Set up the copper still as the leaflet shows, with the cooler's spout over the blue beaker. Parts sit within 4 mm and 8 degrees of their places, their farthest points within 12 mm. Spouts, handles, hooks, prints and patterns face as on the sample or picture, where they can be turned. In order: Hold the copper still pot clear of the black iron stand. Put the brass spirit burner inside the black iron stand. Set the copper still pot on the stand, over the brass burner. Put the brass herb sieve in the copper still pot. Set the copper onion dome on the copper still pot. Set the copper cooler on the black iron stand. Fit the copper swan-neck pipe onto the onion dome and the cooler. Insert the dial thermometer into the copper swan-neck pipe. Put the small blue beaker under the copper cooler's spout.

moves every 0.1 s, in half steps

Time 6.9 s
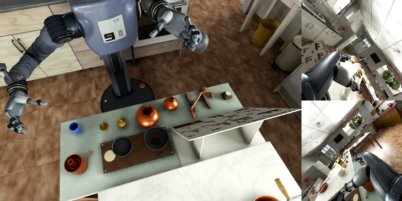C559 R392635318592510461462490408096t515488623i521606624m504606625r487607622l472604602e331670426 L517578351480496402402498520096t515512623i521394624m504394625r487393622l472396602e556637414

hold
hold
Li501500500r500511501l500502501
Li502500500m501500500r500542494l502524507
Li502500500m502500500r502563467l506554496
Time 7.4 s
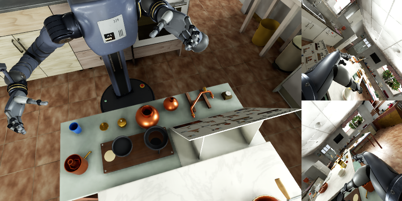C559 R392635318592510461462490408096t515488623i521606624m504606625r487607622l472604602e331670426 L517578351480496402402498520096t515512623i523395624m505394625r487423620l473411608e556637414

Lr503550448l507561468
Ll505538455
Ll501511465
Ll500500486
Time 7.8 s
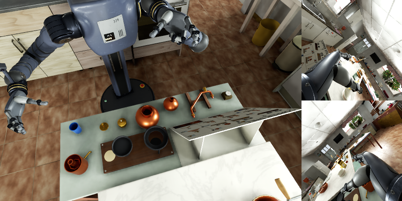C559 R392635318592510461462490408096t515488623i521606624m504606625r487607622l472604602e331670426 L517578351480496402402498520096t515512623i523394624m506394625r490460571l478462564e556637414

Lr500500495l501500495
Ll501499497
Ri501500500r500489501l500498501 Lr500500498l501500498
Ri502500500m501500500r500458494l502476507 Lr500500499l500499499
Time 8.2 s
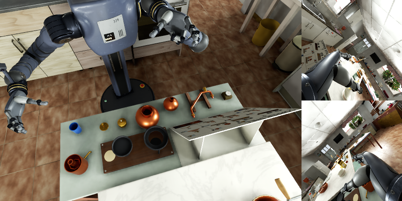C559 R392635318592510461462490408096t515488623i522605624m504606625r487599622l472602603e331670426 L517578351480496402402498520096t515512623i523394624m506394625r490460567l479462560e556637414

Ri502500500m502500500r502437467l506446496
Rm502500500r503450448l507439468
Rl505462455
Rl501489465
